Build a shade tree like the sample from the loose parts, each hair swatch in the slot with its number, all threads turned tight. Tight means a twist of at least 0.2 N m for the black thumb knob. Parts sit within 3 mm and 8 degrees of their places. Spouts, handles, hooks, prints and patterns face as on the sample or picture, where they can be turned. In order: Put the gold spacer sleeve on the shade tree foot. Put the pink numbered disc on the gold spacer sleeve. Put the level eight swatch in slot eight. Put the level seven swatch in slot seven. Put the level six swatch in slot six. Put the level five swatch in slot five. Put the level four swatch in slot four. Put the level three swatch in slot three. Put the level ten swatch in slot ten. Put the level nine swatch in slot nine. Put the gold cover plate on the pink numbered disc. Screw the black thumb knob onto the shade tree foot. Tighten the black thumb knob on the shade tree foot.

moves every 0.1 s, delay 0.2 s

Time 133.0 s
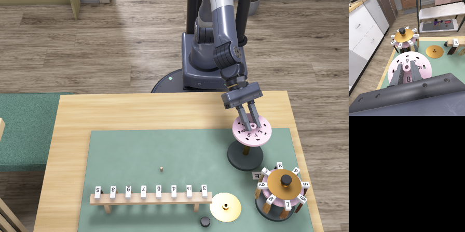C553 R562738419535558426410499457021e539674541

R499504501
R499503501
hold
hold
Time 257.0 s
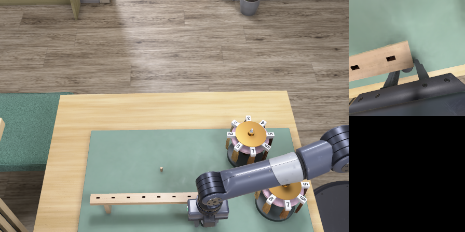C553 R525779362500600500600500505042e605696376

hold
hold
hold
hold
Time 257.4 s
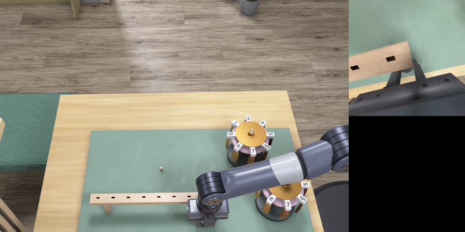C553 R525779362500600500600500505029e605696376

hold
R501500501500500500493
R501500501500500500504
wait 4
R501493501
R502485501
R507472501
R514464502500501500500
R521458506500502500500
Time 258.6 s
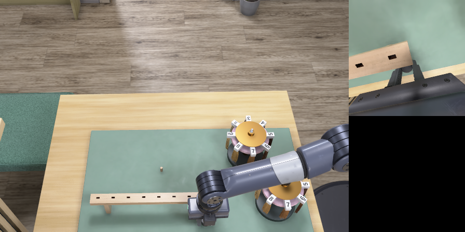C553 R526775362500600500600500505028e607692376

R526458512500503500500
R528460521500504500500
R528464528500504500500
R526467533500504499500
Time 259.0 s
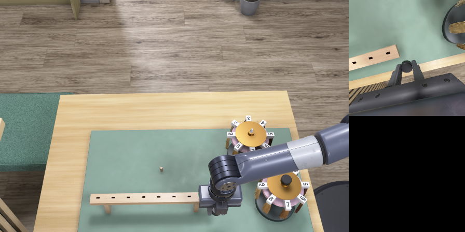C553 R535757365499600500600501501028e618674380

R526469535500504499500
R525471537500505499500
R524472539500505500500
R524474540500505500500
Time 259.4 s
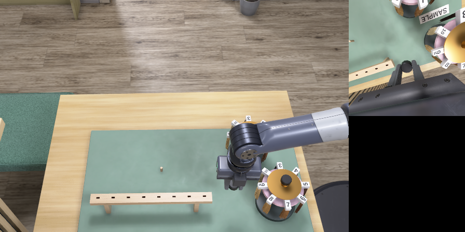C553 R547743380499600499600500495028e629661387

R523476541500505500500
R521479543501505500500
R519484543501505499500
R512494539500504499500
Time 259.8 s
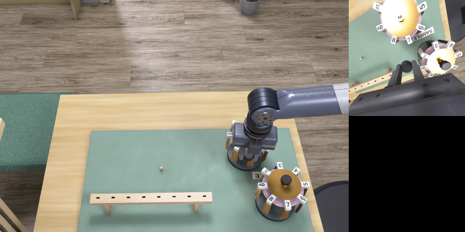C553 R556733395499600499599501488028e638654393

R505504535500503500500
R500515529500502500500
R498520522501502500500
R498516512
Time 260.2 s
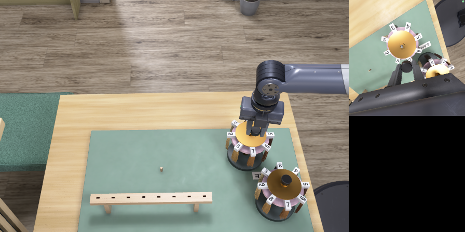C553 R561730413500600499598500482028e642652399

R500507503
R501503500
hold
hold
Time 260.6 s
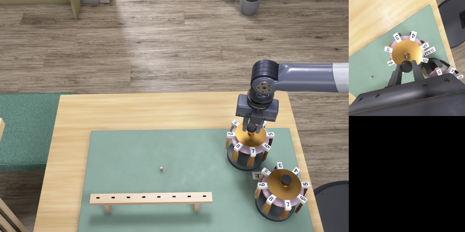C553 R560737419500600500598500480028e639654401

R501500500
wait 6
R502500501
R502501503
R503501504
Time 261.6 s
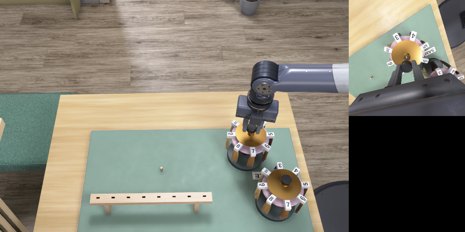C553 R560738419500600500598500480028e639654401

R503501504
R503500504
R503501504
R503503503
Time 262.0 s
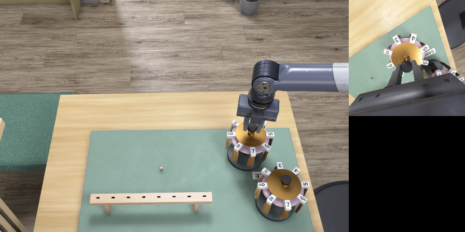C553 R561738420500600500598500480028e640654402

R502504501
R501504500
R501504500
R501504500
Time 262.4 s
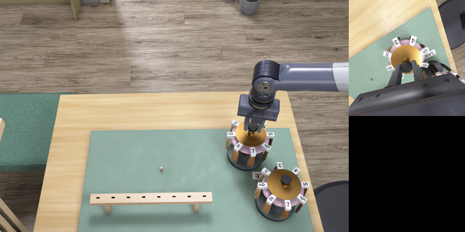C553 R562740421500600500598500480028e639654402

R501504500
R501503500
R501499500
hold
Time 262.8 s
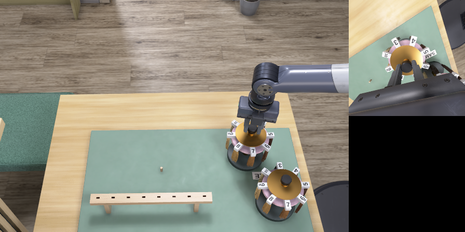C553 R562742421500600500598500480028e639654403

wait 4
R501499500500523500500
R501500500499546500500
R501500500499553500500
R501500500500553500500
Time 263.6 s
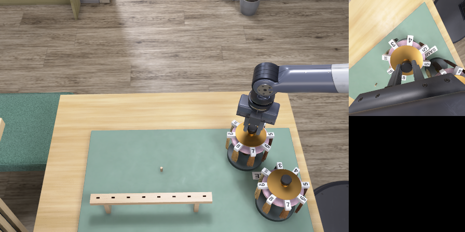C553 R562742421500600500585500448028e639654403

R501500500500554500500
R502500500499552500500
R502500500499539500500
R501499500500498500500
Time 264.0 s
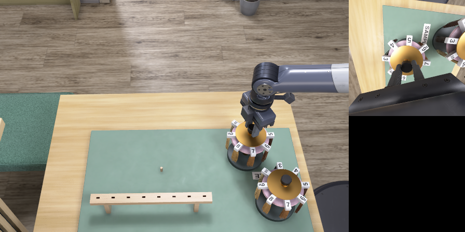C553 R562742421499600500522500403028e639654403

hold
hold
hold
hold
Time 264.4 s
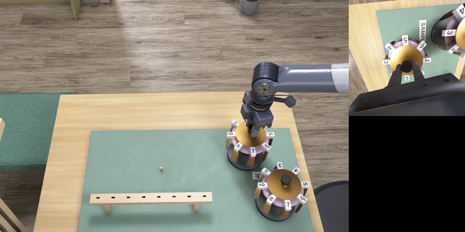C553 R562742421499600500524500403028e639654403

R501499500500500500490
R501502500
R501505500
R501508500500505500500
R501508500500513500500
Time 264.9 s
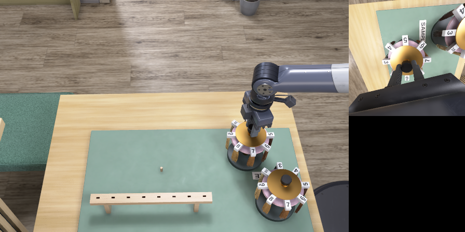C553 R562742421499600500524500403028e639654403

R501507500500517500500
R501506500499518500500
R501505500499515500500
R501505500500512500500
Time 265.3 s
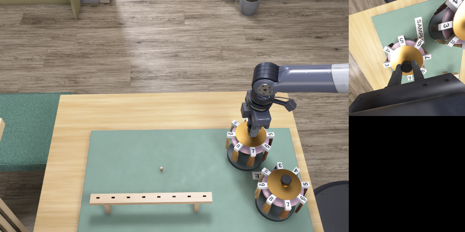C553 R562742421499600500502500400028e639654403

R501505499499507500500
R501505499499503500500
hold
hold
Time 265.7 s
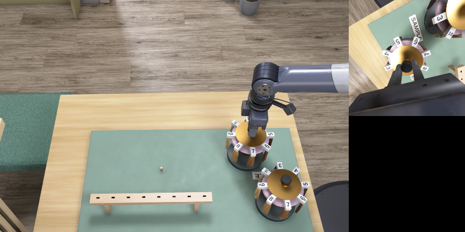C553 R562742421499600501490501400028e639654403

hold
R501506499
R501506499499502500500
R501507499499507500500
R501507499499512500500
R501506499499514500500
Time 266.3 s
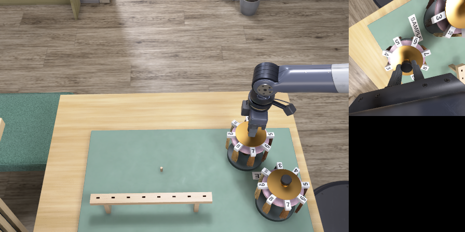C553 R562742422499600501485501401028e639654403

R501505499499514500500
R501505499499511500500
R501505499499508500500
hold
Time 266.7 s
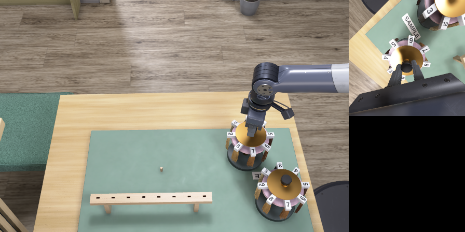C553 R562742422499600501468501405028e639654403

hold
R501505499499523500500
R501505499499545500500
R501505499499552500500
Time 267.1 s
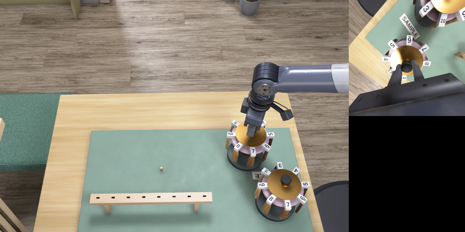C553 R562742422499600501460501409028e639654403

R501505499499553500500
R500505498499553501500
R500506498499552501500
R500506498499552501500
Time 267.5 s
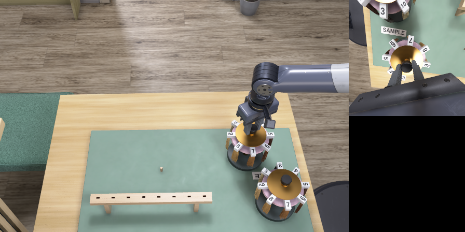C553 R562742422500600501404500474028e639655403

R500506498499553501500
R499506498499552501500
R499506498499553501500
R499506498499553501500
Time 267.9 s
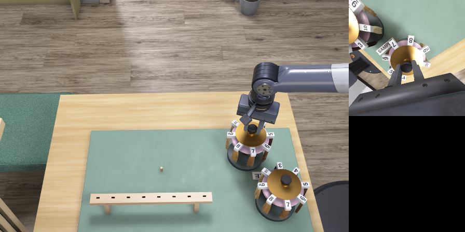C553 R562742422500600501409500541028e639655403

R499506498500553501500
R498506499500553501500
R498506499500549501500
R498506499500531501500
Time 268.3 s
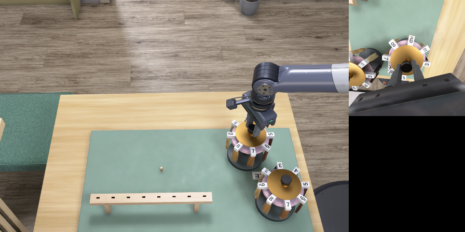C553 R562742422500600500475500597028e639655403

hold
hold
hold
R498503499499496501510
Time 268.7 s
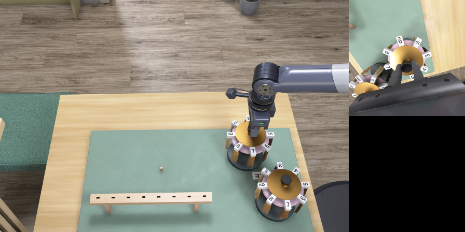C553 R562742421500600501502499600028e639654403

R498501499499488501509
R500499500500471501500
R501498501500455501500
R501499501500448500500
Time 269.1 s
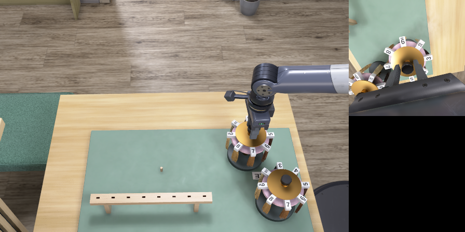C553 R562742421500600500488500599037e639655403

R500500500500446500500
R500500500500446501500
R501499500500446501500
R501499500501445500500
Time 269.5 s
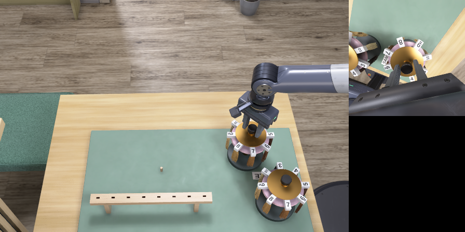C553 R562742421499600500415500553037e639655403

R501500500501445500500
R501500500500446500500
R501499500500449500500
R501499500500462500500
